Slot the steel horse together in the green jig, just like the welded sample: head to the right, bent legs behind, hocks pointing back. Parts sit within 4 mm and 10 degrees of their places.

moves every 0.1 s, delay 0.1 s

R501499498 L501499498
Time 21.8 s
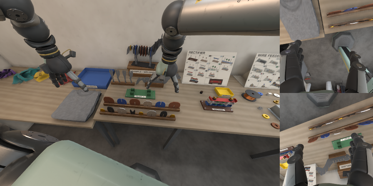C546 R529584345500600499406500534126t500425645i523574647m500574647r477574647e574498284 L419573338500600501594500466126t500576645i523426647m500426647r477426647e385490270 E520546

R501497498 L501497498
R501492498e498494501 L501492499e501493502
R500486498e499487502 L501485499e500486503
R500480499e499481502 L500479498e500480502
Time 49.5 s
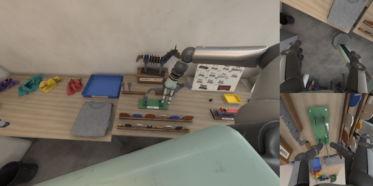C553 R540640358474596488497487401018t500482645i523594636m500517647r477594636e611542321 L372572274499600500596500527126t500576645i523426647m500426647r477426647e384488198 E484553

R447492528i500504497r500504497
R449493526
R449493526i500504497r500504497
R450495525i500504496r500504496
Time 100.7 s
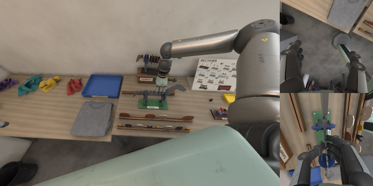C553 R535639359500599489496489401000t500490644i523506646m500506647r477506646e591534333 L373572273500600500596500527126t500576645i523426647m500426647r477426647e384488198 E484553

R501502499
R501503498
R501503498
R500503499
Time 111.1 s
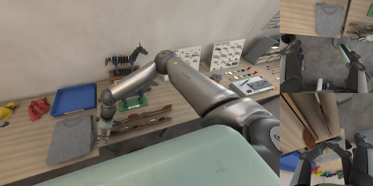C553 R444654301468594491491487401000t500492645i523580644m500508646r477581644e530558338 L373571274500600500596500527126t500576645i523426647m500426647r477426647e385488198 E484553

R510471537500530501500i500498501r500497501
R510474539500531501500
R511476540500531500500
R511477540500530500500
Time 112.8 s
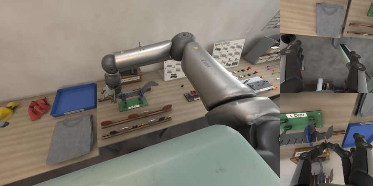C553 R455632349479594527406487470000t500492645i523578645m500508646r477578645e540545341 L373572273500600500596500527126t500576645i523426647m500426647r477426647e385488198 E484553

R501504499498499502500
R501503499
R501503499499500501500
R501504499
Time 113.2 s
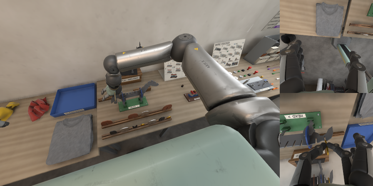C553 R455634349477594525406485469000t500492645i523578645m500508646r477578645e541546341 L373572273500600500596500527126t500576645i523426647m500426647r477426647e385488198 E484553

R502505499
R501505499
R501505499
R502505499
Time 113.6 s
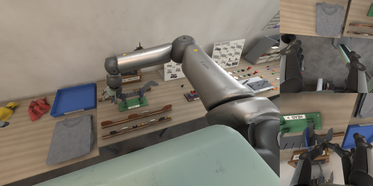C553 R455636349477594525406485469000t500492645i523578645m500508646r477578645e542548341 L373572273500600500596500527126t500576645i523426647m500426647r477426647e385488198 E484553

R502504499
R501504499
R501505499
R502505499
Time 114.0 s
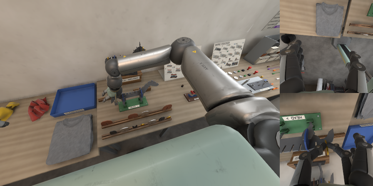C553 R455639349477594525406485469000t500492645i523578645m500508646r477578645e541550341 L373572273500600500596500527126t500576645i523426647m500426647r477426647e385488198 E484553

R502504499
R501504499
R501505499
R502505499
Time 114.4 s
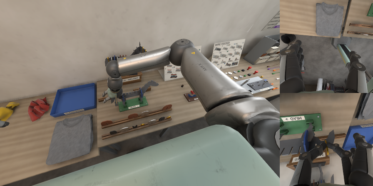C553 R455641349477594525406485469000t500492645i523578645m500508646r477578645e541551341 L373572273500600500596500527126t500576645i523426647m500426647r477426647e385488198 E484553

R502505500
R502505500
R501504499
hold
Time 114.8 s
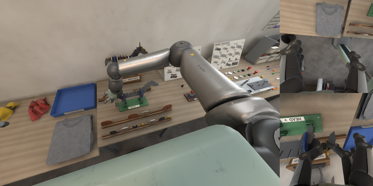C553 R455644349477594525406485469000t500492645i523578645m500508646r477578645e541553341 L373572273500600500596500527126t500576645i523426647m500426647r477426647e385488198 E484553

hold
hold
R502500500t500508497m500487494
R502502500t500501500m500499500
Rt500499500m500501500
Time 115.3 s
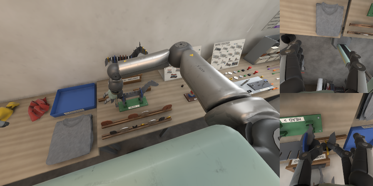C553 R455645349477594525406485469000t500491645i523578645m500508647r477578645e541553341 L373572273500600500596500527126t500576645i523426647m500426647r477426647e385488198 E484553

R501500499
R501499499t500499499m500500499
Rt500499499m500500499
R501498499t500495500i500502499m500504500r500502499
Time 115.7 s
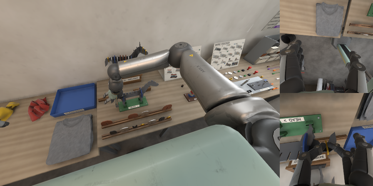C553 R455645349477594525406485469002t500490645i523578645m500510647r477578645e541553341 L373572273500600500596500527126t500576645i523426647m500426647r477426647e385488198 E484553

R501497499t500490500i500513493m500508500r500511494
R501495499t500492500i500514492m500507500r500514492
R502492498500499500500t500495500i500514492m500504500r500517490
R505489493500495500500i500511492m500501500
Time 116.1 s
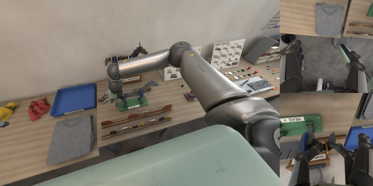C553 R455644349477594525406485469017t500482645i523590639m500517646r477589639e541553341 L373572273500600500596500527126t500576645i523426647m500426647r477426647e385488198 E484553

R508488486499489499500i500510492r500508494
R512495477497481498500i500507494r500506495e513491502
R514505471496474497500i500505496r500505496
R515511470496471497500
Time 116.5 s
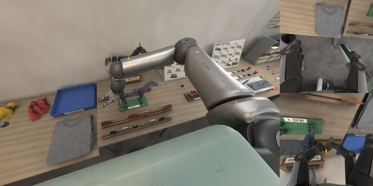C553 R458641341474595517415486450018t500481645i523601631m500517646r477600631e545550342 L373572273500600500596500527126t500576645i523426647m500426647r477426647e385488198 E484553

R514512470496470496500
R514513469497470496500
R514514470498471496500
R514514470498470495500
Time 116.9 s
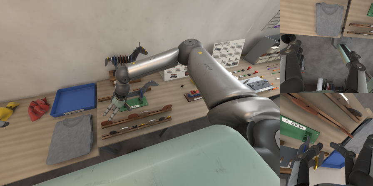C553 R464648327476597499448487416018t500481645i523603629m500517646r477602629e550551342 L373572273500600500596500527126t500576645i523426647m500426647r477426647e385488198 E484553

R514515469498470495500e489501499
R513514469499471495500e485500499
R513514469499470495500e482500498
R514514470500470495500
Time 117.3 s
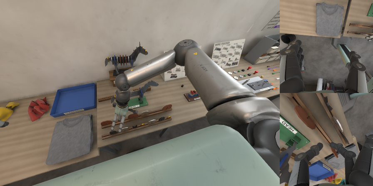C553 R470654313486598489489487401018t500481645i523603629m500517646r477602629e544551342 L373571273500600500596500527126t500576645i523426647m500426647r477426647e385488198 E484553

R513513471501471495500
R512515473501475495500
R509512479500481497500
R506507488500490498500
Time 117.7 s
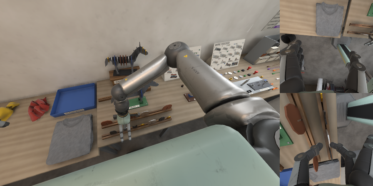C553 R475660303496599487523488403018t500481645i523603629m500517646r477602629e537553341 L373572273500600500596500527126t500576645i523426647m500426647r477426647e385488198 E484553

hold
hold
hold
R501504500500500501500t500501500m500499500
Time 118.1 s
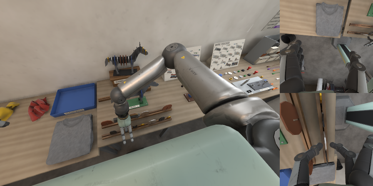C553 R476661302498599487528487405018t500481645i523603629m500517646r477602629e535554340 L373572274500600500596500527126t500576645i523426647m500426647r477426647e385488198 E484553

R502509500t500505500m500495500
R502510499499501501500
R502507499t500505500m500495500
R502504500t500505500m500495500
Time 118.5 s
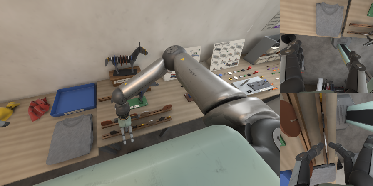C553 R476665302497599485527487405009t500486645i523603629m500513647r477602629e536557340 L373572274500600500596500527126t500576645i523426647m500426647r477426647e385488198 E484553

Rt500505500m500495500
Rt500505500m500495500
Rt500505500m500495500
Rt500502499m500496498
